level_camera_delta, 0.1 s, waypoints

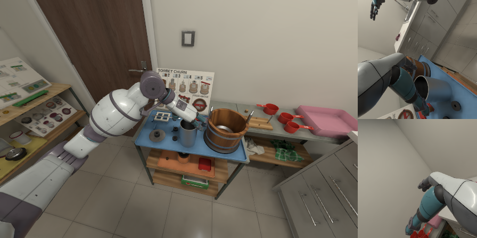R 670 117 125, -13 19 97, 94 -30 18, 119, tips 21 -14 152, 30 130 154, 6 130 155. L 43 405 409, 17 90 39, -91 0 41, 119, tips 21 14 152, 30 -130 154, 6 -130 154. Base. Head 10 43. Camera 589, 0 68 73, 100 0 0

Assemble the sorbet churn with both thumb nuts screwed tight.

R500501500500500500500t500500500 L507537519498498501500t500500500i500500500m500500500 B500500500 E497500
